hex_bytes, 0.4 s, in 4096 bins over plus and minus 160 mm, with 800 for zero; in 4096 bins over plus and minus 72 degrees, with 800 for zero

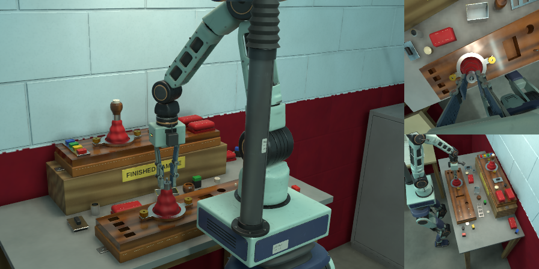R -92 580 1280, 0 100 0, 90 0 43, 25. Base. Camera 751, 1 32 95, 100 -3 0

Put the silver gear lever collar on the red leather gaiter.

800800800800800800BD2800800800
